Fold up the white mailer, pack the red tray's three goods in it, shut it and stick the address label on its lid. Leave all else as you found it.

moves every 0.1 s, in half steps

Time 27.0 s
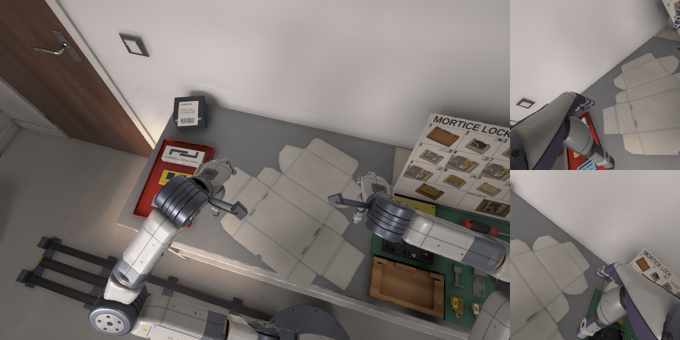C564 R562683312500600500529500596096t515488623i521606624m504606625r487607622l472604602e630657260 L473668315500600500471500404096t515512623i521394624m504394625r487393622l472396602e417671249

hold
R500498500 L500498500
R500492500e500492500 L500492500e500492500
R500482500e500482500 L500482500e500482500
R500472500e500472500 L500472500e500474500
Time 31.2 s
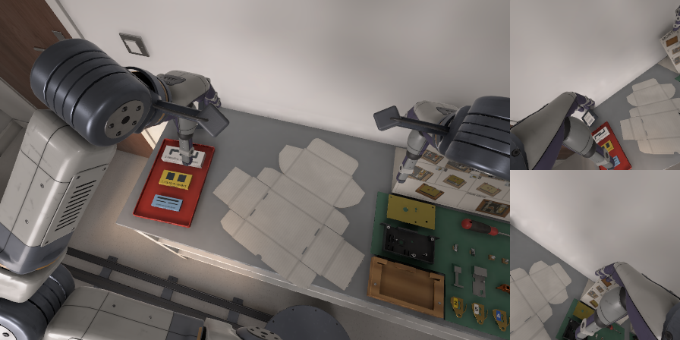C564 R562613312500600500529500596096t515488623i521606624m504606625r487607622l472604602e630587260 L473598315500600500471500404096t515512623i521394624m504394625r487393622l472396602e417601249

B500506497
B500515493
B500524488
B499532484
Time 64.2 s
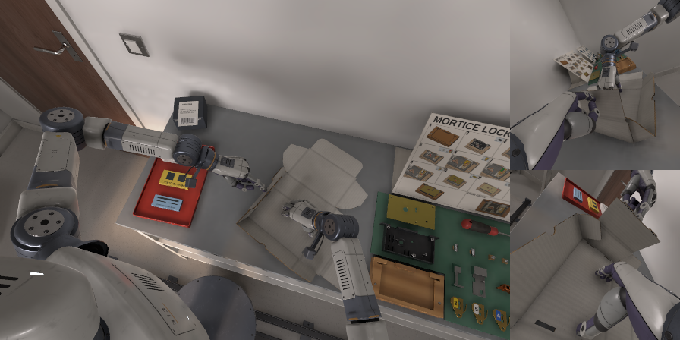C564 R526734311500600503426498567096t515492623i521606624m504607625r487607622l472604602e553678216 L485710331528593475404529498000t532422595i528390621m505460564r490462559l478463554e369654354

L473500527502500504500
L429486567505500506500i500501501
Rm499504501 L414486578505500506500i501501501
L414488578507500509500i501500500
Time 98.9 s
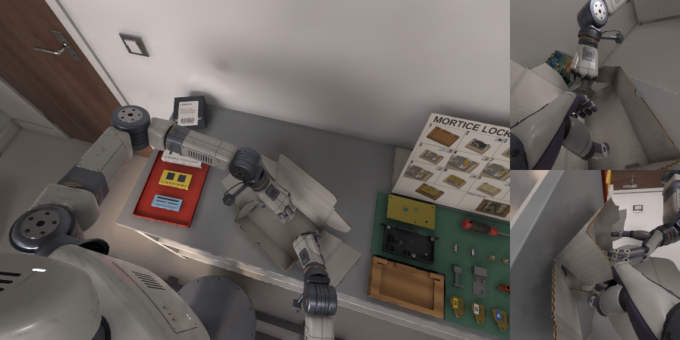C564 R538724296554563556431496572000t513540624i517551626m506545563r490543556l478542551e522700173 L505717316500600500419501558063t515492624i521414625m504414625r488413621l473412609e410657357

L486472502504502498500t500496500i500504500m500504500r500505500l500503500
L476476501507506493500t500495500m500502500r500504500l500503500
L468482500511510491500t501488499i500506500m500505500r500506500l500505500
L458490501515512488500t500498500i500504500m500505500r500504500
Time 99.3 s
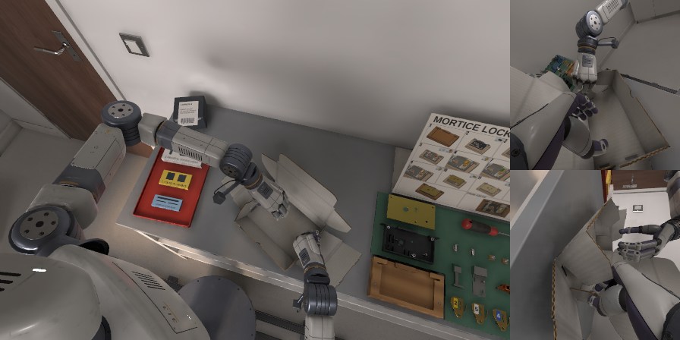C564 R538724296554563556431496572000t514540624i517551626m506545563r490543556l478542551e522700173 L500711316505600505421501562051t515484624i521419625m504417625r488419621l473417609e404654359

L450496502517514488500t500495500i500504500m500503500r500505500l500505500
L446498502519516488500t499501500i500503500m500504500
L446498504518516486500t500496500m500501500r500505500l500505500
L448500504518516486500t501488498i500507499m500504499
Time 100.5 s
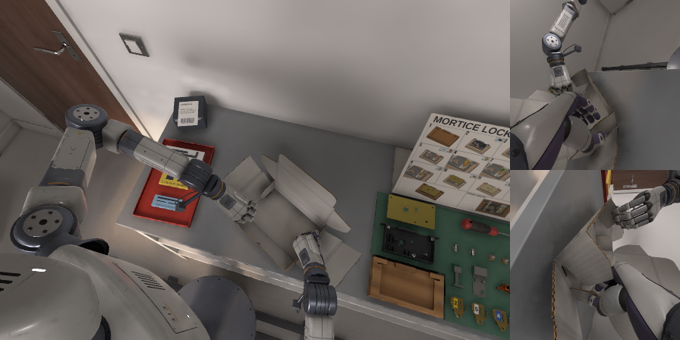C564 R538724296554563556431496572000t514540624i517551626m506545563r490543556l478542551e522700173 L480719318527593526435498576023t515472624i521434625m504433625r488434621l472432609e381655357

Rt511527488i505475488 Lt500499500i500501500m500502500
Lt501492498i500503499
Lt500499501i500502501m500503501r500504500l500505500
Lt500498501i500503501m500505500
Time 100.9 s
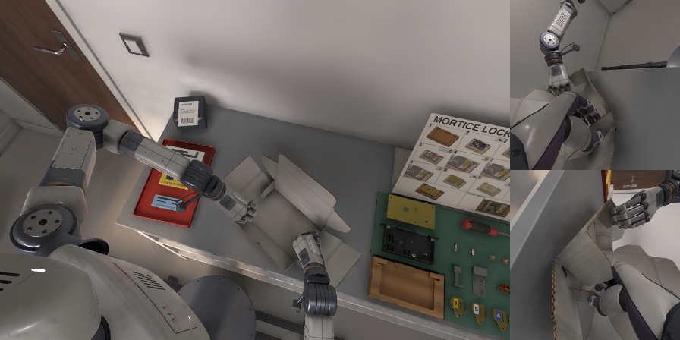C564 R538724296555563556431496572000t514540624i517551626m506545563r490543556l478542551e522700173 L480720318527593526435498576015t516466623i521437625m504435625r488435621l472434609e381656357

L502500500t499500501m500505500r500505500l500506500
Lt500497500i500505500m500505500r500505500l500506500
Lt500496500i500506500m500505500r500505500l500506500
Lt500496500i500506500m500505500r500505500l500506500
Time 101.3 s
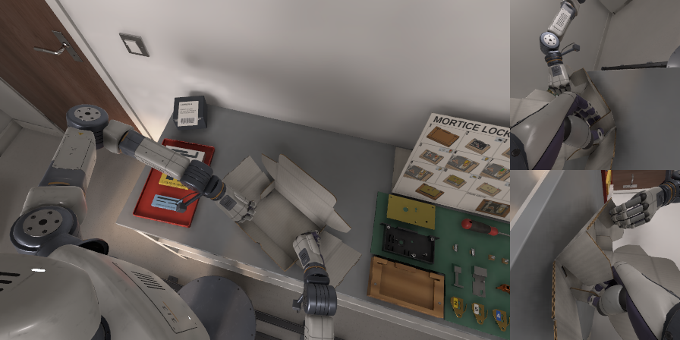C564 R538724296555563556431496572000t514540624i517551626m506545563r490543556l478542551e522700173 L480720318527593526435498576008t515465624i521441626m504442626r488442621l472442610e381656357

Lt500496500i500506500m500505500r500505500l500505500
Lt500496500i500506500m500505500r500505500
L502500502i500502499m500505500r500504500
R502512500t512527487 L509502507496500504500t501491497i499506497m500502499r500505500l501503500
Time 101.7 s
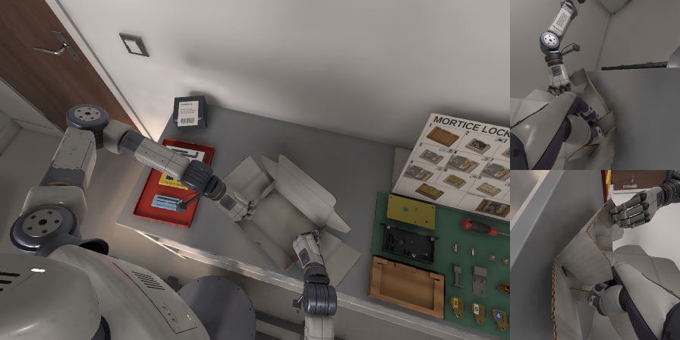C564 R538724296555563556431496572000t514540624i517551626m506545563r490543556l478542551e522700173 L480720318527593526435498576000t515462625i521445627m504448626r488448622l472447610e381656357

L516502512493500509500t502482492i499511494m500503497
L520504516491500509500t503474487i499513493m500504496
L522504518491500509500t502476489r500503498
L522502518491502511500t502476490i498515494m501506498r501505498l500502500
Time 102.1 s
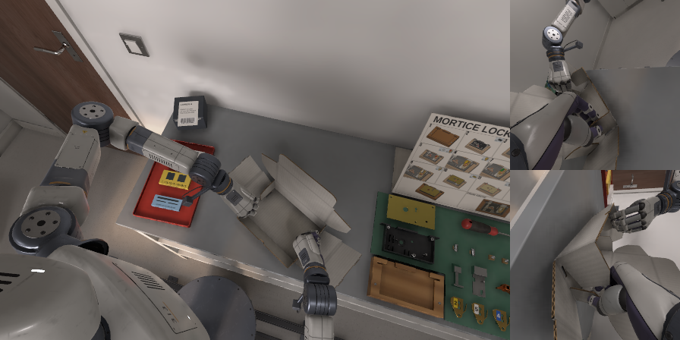C564 R538724296555563555431496572000t515540624i517551626m506545563r490543556l478542551e522700173 L484721321521596520435498576000t516459623i522447625m504448624r487449622l473449610e386654359

L520502516489500511500
L520504516485500514500
L520508516482500516500
R500512500504500496500 L518510516480500520500
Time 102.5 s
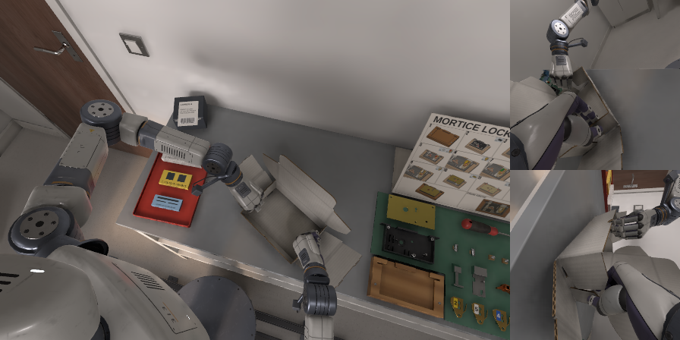C564 R538724296555563555431496572000t515540624i517551626m506545563r490543556l478542551e522700173 L487721323511599510436499577000t515460624i519448626m505448625r488450623l473451610e392654359

R500514498511500489500 L518512516478500523500
R500514498515500486500 L518512514478500521500
R500514498513500486500 L516514514480498520500e544506497
R500514498513500486500 L516514514480498522500
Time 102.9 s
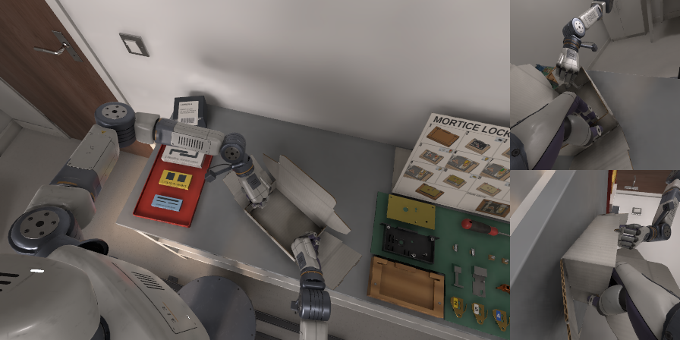C564 R538725296560551561431496572000t515540624i517551626m506545563r490543556l478542551e518701170 L489723326494600493436501576000t515460624i519448626m505448625r488450622l473451610e401656359

R500514498513500486500 L516514514480500520500
R502514498513500488500 L511510509487500512500r501506497l500501499
R500514500511500489500
R500518498511500487500
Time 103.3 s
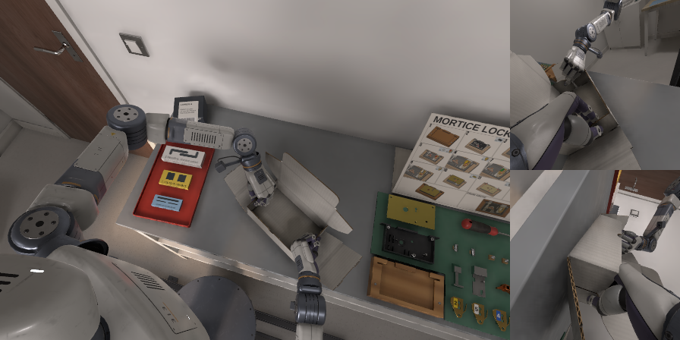C564 R538724296564540565430494572000t516540624i517551626m506545563r490543556l478542551e515701168 L491724327485598484436503577000t515460624i519448625m505448625r488450622l473452609e407657358

R498520496511500487500
R498522496507500489500t502525488i506472485
R498526496505500491500
hold
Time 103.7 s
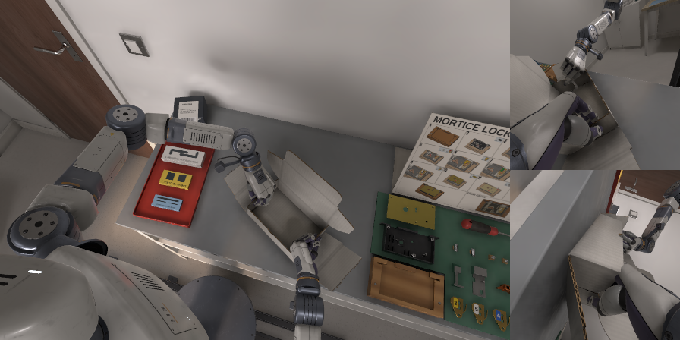C564 R538724296565536567430494571000t514539624i517550625m506545563r490543556l478542551e514701167 L491723327485598484436503577000t516461624i519448625m505449625r488451622l473452609e407657358

R500522498
hold
Rt505533484i507467481 Lt500486495i501508497m500503499r500503499
Rt505534483i507465479 Lt500499500i500501500m500501500r500501500
Rt505534482 Lt500502500i499498500m500498500r500498500l500498500
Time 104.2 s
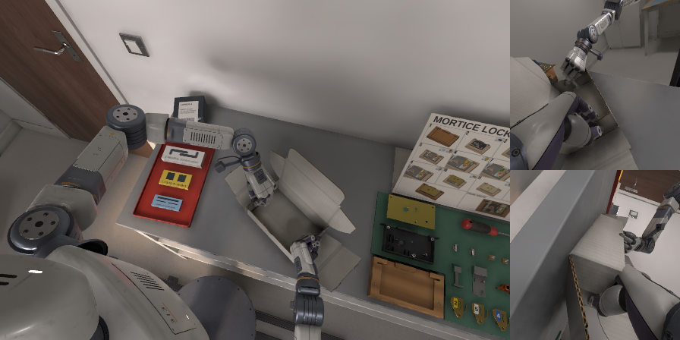C564 R538724296565536567430494571000t514539624i517550625m506545563r490543556l478542551e514701167 L491723327485598484436503577000t516462625i520448626m505448625r488450622l473452609e407657358

Lt500503500i499497500m500496500r500496500l500496500
hold
Li500498500r500498500
Lt499499500i500497500m500498500r500495500l499494500
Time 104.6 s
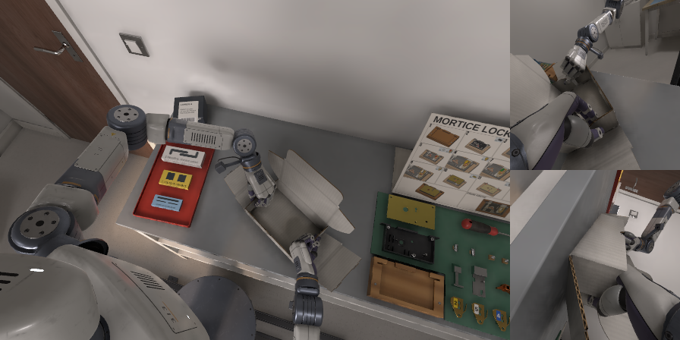C564 R537724296566536567431494572000t514539624i517550625m506545563r490543556l478542551e513701167 L491724327485598484435503576005t516464625i519445626m505445625r488447622l473448609e407658358

Li501498500l499494500
Lt499502500i502496500m500496500r500494500l500493500
Lm499496500l500494501
hold
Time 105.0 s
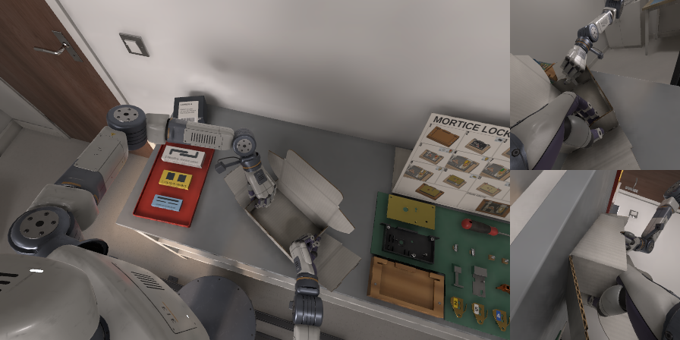C564 R537724296566536567431494572000t514539624i517550625m506545563r490543556l478542551e513701167 L491724327485598484435503576009t515465625i520441626m504441625r488441622l473440609e407658358

hold
L500484500t500502500i500498500m500498500r500497500l500497500
L496448500
L489422511502498498500t500504500i500496500m500496500r500496500l500496500
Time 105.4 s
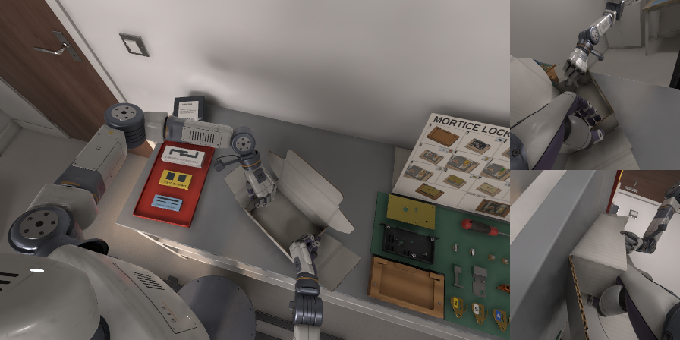C564 R537724296566536567430494572000t514539624i517550625m506545563r490543556l478542551e513701167 L490719327485598484435503576014t515467625i520439626m504439625r488438622l473436609e406655359

L476422537505496491500
L463430565508492485500t500505500i501496500m500496500r500496500l500496500e423460511
L452436586512490479500e404462505
L447452597511490473500t500504500i500496500m500496500r500496500l500496500e399474496
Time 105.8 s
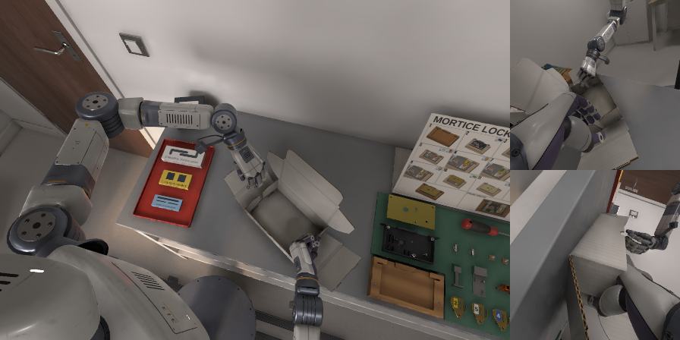C564 R537724296566536567431494572000t514539624i517550625m506545563r490543556l478542551e513701167 L483703340497599490432505573023t515472625i521435626m504434625r488434622l473432609e390647361

L443478601508494467500l500497500e402494485
L447508599506496463500t500503500i500496500m500496500r500497500l500496500e413514478
L459540583502500464500m500498500e441528479
L477564559498502466500t500503500i500497500m500498500r500497500l500498500
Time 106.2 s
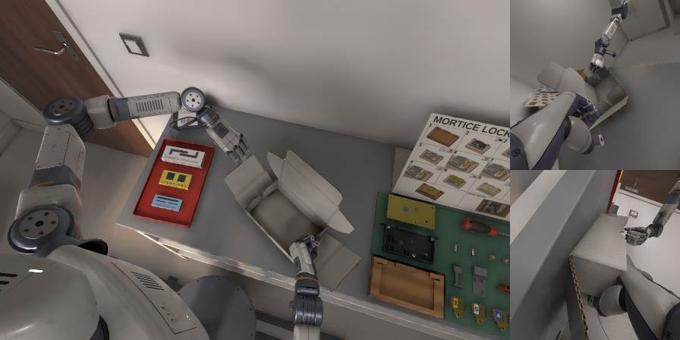C564 R537724296566536567430494572000t514539624i517550625m506545563r490543556l478542551e514701167 L473703360524597494433521571030t515475625i521430626m504430625r488430622l473428609e373649357

L497580530497504472500
L518568500493506477500t500504500i500497500m500497500r500497500l500497500
L533530476486506480500m500497500
L542496463484506482500t500505500i500496500m500494501r500495500l500495500
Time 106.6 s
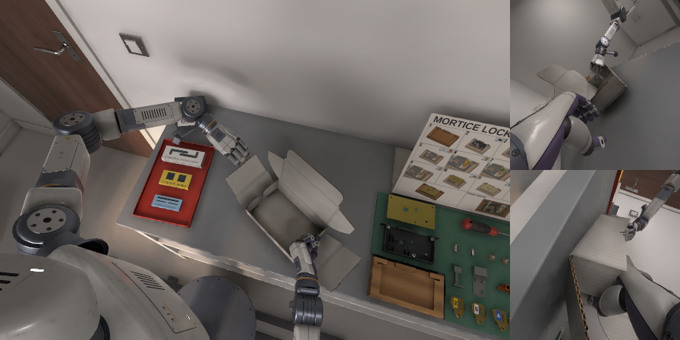C564 R537724296566536567431494572000t514539624i517550625m506545563r490543556l478542551e513701167 L475715361541590487441538571036t515479625i521427626m504428625r488427622l473425609e374659354

L546474458486504487500m500494501e520510502
L547468452489504491500t500505500i500495500m500493500r500495499l500495500e519502504
L550468448491504493500m500496500e521504504
L552478446t500504500i500496500m500497500r500497500l500497500e525508503
